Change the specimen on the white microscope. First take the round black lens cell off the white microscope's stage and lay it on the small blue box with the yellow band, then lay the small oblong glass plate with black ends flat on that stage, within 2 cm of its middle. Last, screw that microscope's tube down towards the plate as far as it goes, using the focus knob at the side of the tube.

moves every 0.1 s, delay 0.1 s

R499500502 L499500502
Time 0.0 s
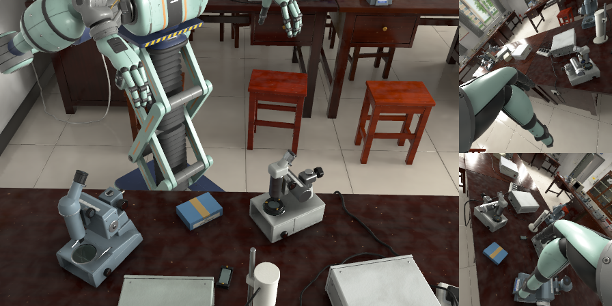C539 R442644488499600500569501428096t515488623i521606624m504606625r487607622e354636526 L534635564500600500431500572096t515512623i521394624m504394625r487393622e548583662

Rm500498500
Ri498500500m500481499r500489501
Ri496500500m500456485r500458494
Ri495500500m502445462r502437467
Rm502459456r503450448
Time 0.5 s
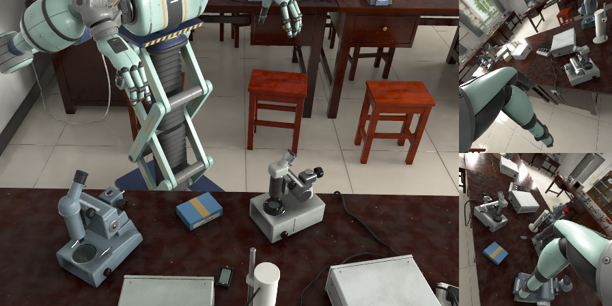C539 R442644488499600500569501428086t515488623i518605624m504572617r487577620e354636526 L534635565500600500431500572096t515512623i521394624m504394625r487393622e548584662

Ri498500500m502483469
Rr501496479
Rm500499494r500499493
Rm500500496r500500495
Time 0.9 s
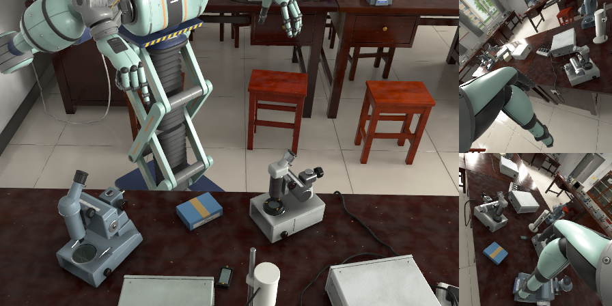C539 R442644488499600500569501428072t515488623i516605624m506544578r490540570e354636526 L534635565500600500431500572096t515512623i521394624m504394625r487393622e548584662

R499501501m500500497 L499501501
R499507501r500501498e512511493 L499507501e502514491
R498516501e512520493 L499516501e502523491
R498523501e511526493 L498523501e502529491
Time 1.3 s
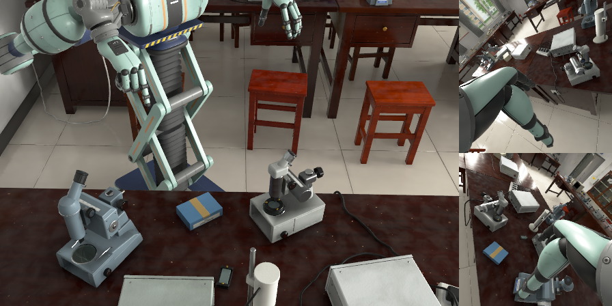C539 R442647489499600500569501428072t515488623i515605624m506544575r490540566e354637526 L534638565500600500431500572096t515512623i521394624m504394625r487393622e548585662

R499526500e510526494 L499526501e503529491
R499523501e510525494 L499523501e503527492
R499520501e511523493 L499520501e502526492
R499519502e512524493 L498518501e502526492
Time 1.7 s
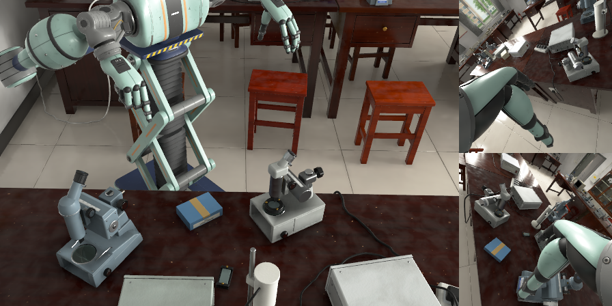C539 R442658488499600500569501428072t515488623i515605624m506544575r490540566e353647526 L534649564500600500431500572096t515512623i521394624m504394625r487393622e548595662

R499519501e512524493 L498519501e502526492
R499519501e512523493 L499519501e502525492
R499518501e512523493 L499518501e502525493
R499513501e514522492 L499513501e501523493
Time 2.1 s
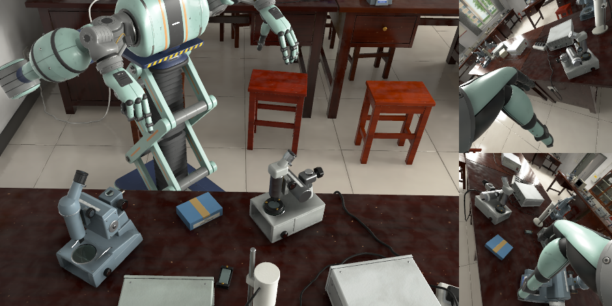C539 R442667488499600500569501428072t515488623i515605624m506544575r490540566e353656526 L534658564500600500431500572096t515512623i521394624m504394625r487393622e548604662

Re514515492 Le500516493
hold
L498499502
hold
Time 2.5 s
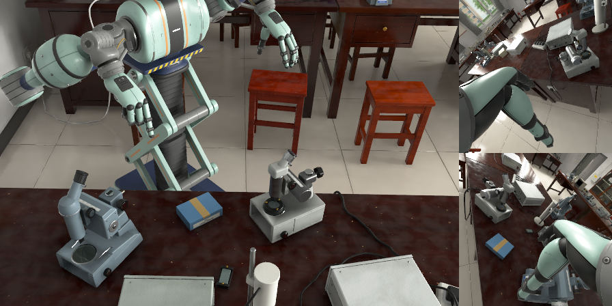C539 R442669488499600500569501428072t515488623i515605624m506544575r490540566e354661525 L534660564500600500431500572096t515512623i521394624m504394625r487393622e548609662

hold
R513507495503502496500t500501500i500499500
R529513489506504492500t500504501i500496501
R539517486507506490500t500508501i500493501
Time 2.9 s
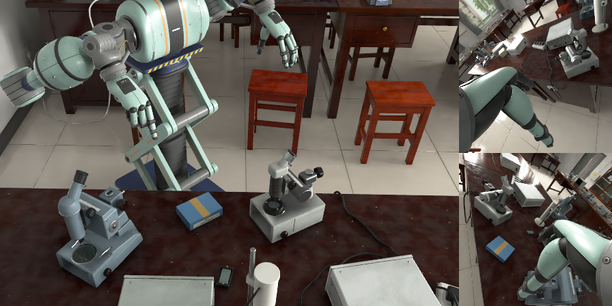C539 R447671487503600504568500427070t515489623i515604624m506544575r490540566e356662525 L534660565500600500431500572096t515512623i521394624m504394625r487393622e548609662

R543519484507506489500t500510501i500491501
R546520484507506489500t500511501i500490501
R545519484506505490500t500510500i500490500
R546519484506505491500t500505500i500495500
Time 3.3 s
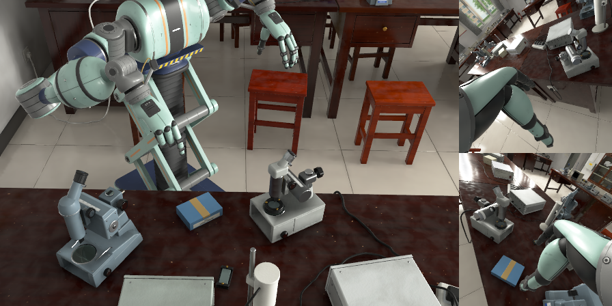C539 R467679480519597514561499421053t515500625i516593626m506544575r490540566e367666519 L534660564500600500431500572096t515512623i521394624m504394625r487393622e548609662

R546520484505505491500t500504500i500496500
R546520484505505492500t500501500
R546520484505504492500t500509500i500491500m500500498r500500499
R546519484504504492500t499500500i500499500m500500499r500500501
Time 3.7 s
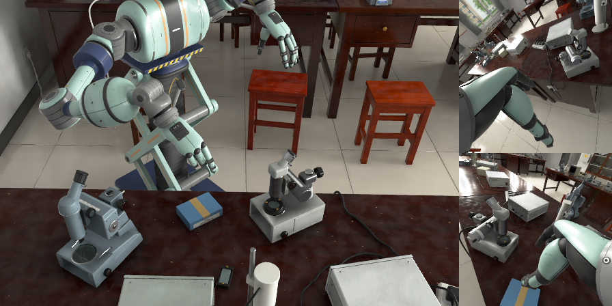C539 R488688473531593521556500417045t515505625i516587626m506544575r490540566e383672515 L534660564500600500431500572096t515512623i521394624m504394625r487393622e548609662

R546520485504504492500t500501500i500498500r500500501
R544521488504504493500i500502500m500500501
R541524491503504494500i499501500
R537526495502503495500r500500499
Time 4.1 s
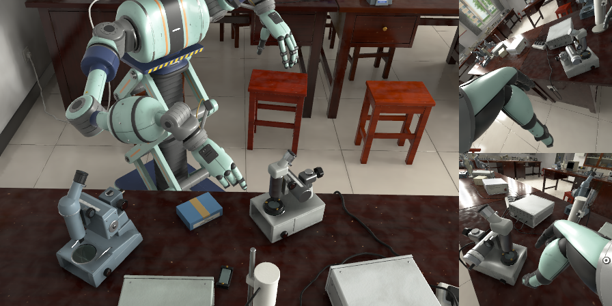C539 R508697466541587525551501414041t515508625i516585626m506544574r490540567e400677514 L534660565500600500431500572096t515512623i521394624m504394625r487393622e548609662

R532528500502502496500
R527529504
R523530507
R519527508
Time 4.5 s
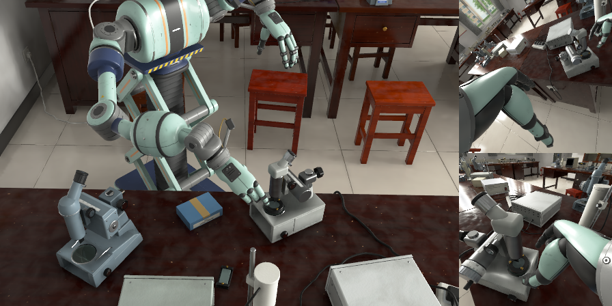C539 R522710466545585527550501413042t515508625i515586626m506544574r490540566e413682516 L534660565500600500431500572096t515512623i521394624m504394625r487393622e548609662

R515523508
R507512506
R501503503
hold
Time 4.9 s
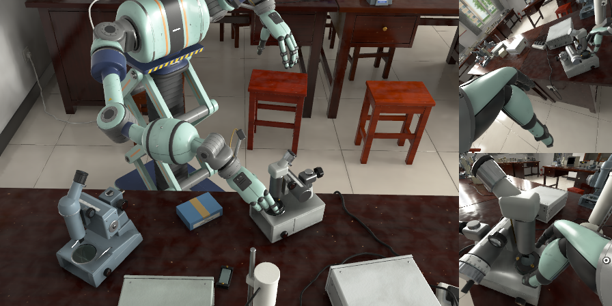C539 R528718468546585526549500413042t515508625i515586626m506544574r490540566e419686518 L534660564500600500431500572096t515512623i521394624m504394625r487393622e548609662

hold
hold
hold
R498498502
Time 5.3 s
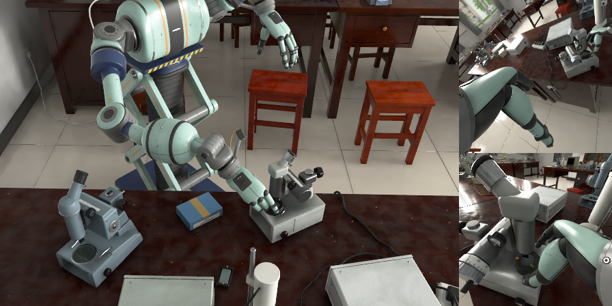C539 R528718468546585526549500413042t515508625i515586626m506544574r490540566e419686518 L534660565500600500431500572096t515512623i521394624m504394625r487393622e548609662

R497497503
hold
L499499501
hold
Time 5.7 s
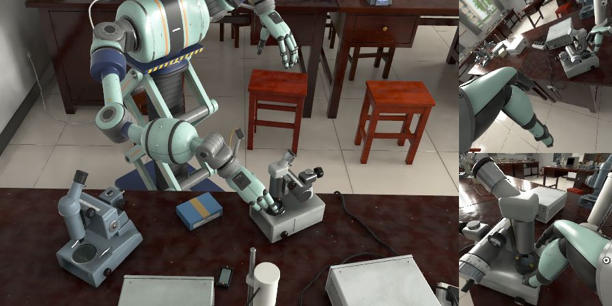C539 R527718468546585526549500413042t515508625i515586626m506544574r490540566e418686518 L534660565500600500431500572096t515512623i521394624m504394625r487393622e548609662

hold
R500500502
R502501503
R502501503
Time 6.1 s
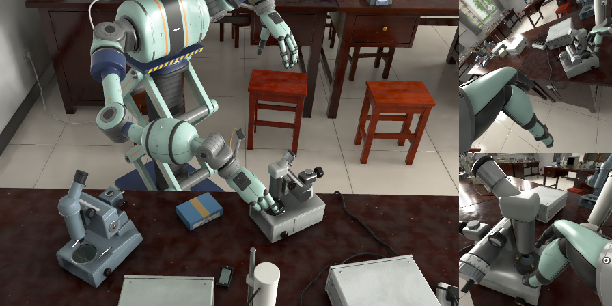C539 R528718468546585526549500413042t515508625i515586626m506544574r490540566e419686518 L534660564500600500431500572096t515512623i521394624m504394625r487393622e548609662

R502502503
R503502503
R503502503
R503502503
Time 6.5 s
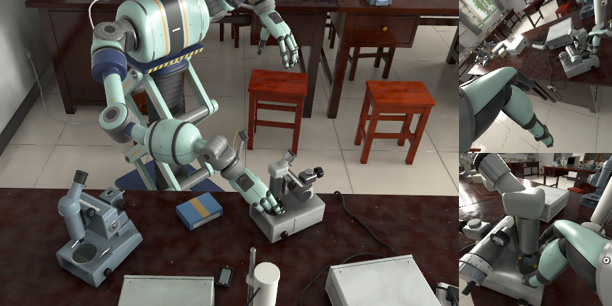C539 R530719469546585526549500413042t515508625i515586626m506544574r490540566e420686518 L534660564500600500431500572096t515512623i521394624m504394625r487393622e548609662

R502502503
R502502503
R502502503500501499500
R502502503
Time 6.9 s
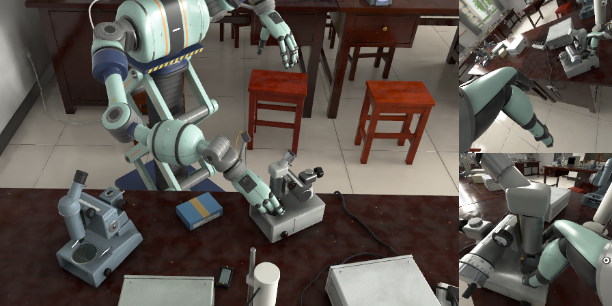C539 R532721469546585526549500413042t515508625i515586626m506544574r490540566e422687519 L534660564500600500431500572096t515512623i521394624m504394625r487393622e548609662

R500503503
R499504503
R499504503
R498498503t500503500i501497500
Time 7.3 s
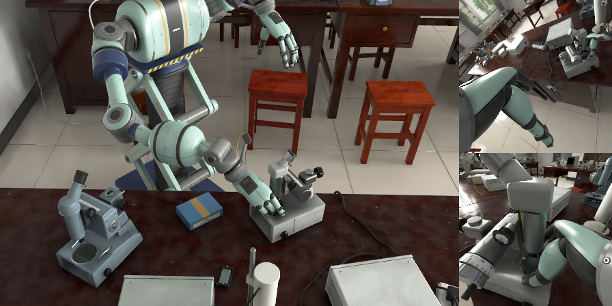C539 R532722469547584526549500413042t516508625i515586626m506544574r490540566e423688519 L534660565500600500431500572096t515512623i521394624m504394625r487393622e548609662

R499498503t500507500i501493500m500500498r500500498 L500500501
Rt500511499i501489499m500500497r500500497
Rt500510499i500491499m500500497r500500497
Rt499511499i500490499m500500497r500500497
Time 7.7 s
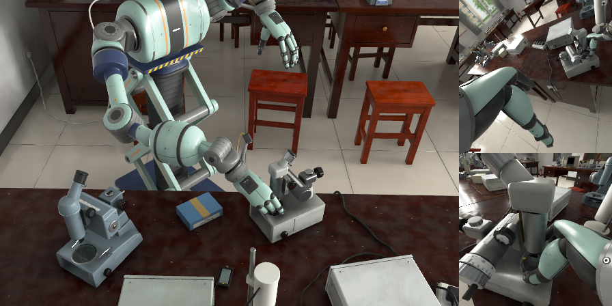C539 R533722470546585526549500413031t516515624i516578625m506544572r490540563e423687519 L534660564500600500431500572096t515512623i521394624m504394625r487393622e548609662

Rt500510499i501490499m500500497r500500497
Rt500506500i500494500m500500497
Rt501510499i501490499m500500497r500501497
Rm500500497
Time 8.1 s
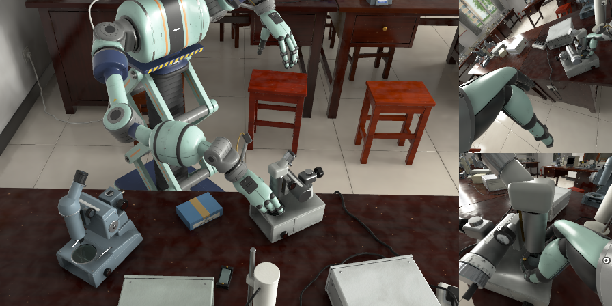C539 R532722470547585526549500413030t515516624i515577625m506544568r490540560e423687519 L534660565500600500431500572096t515512623i521394624m504394625r487393622e548609662

Rt501512498i501487498m500500497r500501497
Rm500500497
Rm500500497r500501498
hold
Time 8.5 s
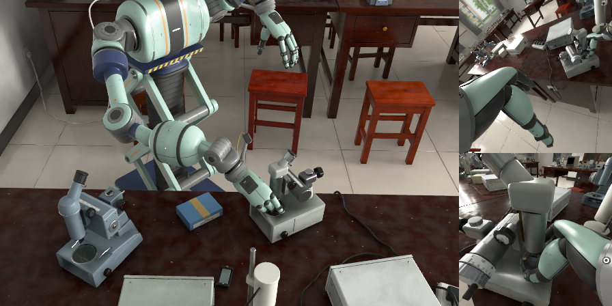C539 R532722470547585526549500413029t516516624i515577625m506544564r490542557e423687519 L534660565500600500431500572096t515512623i521394624m504394625r487393622e548609662

R495497500
R487493496
R477490490499501500500
R466490484499502500500
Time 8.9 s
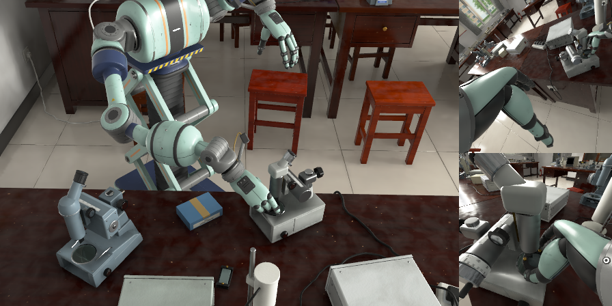C539 R529721468547585526548500413029t516516624i515577625m506544563r490542556e421687519 L534660565500600500431500572096t515512623i521394624m504394625r487393622e548609662

R457493486500504500500
R451496496500506500500
R450498508500508500500
R450500520500510500500
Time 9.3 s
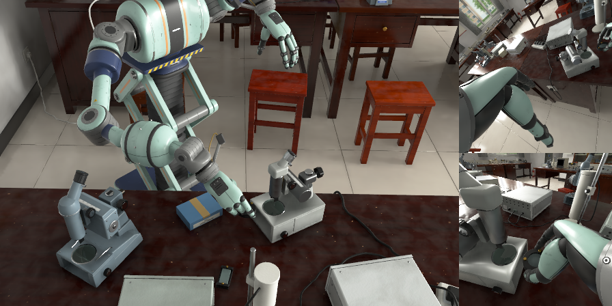C539 R511719463548585521542499409029t516516624i515577625m506544563r490542556e405687516 L534660564500600500431500572096t515512623i521394624m504394625r487393622e548609662

R451501527501511500500
R453502529501511500500
R456505527500510500500
R462512523500507500500
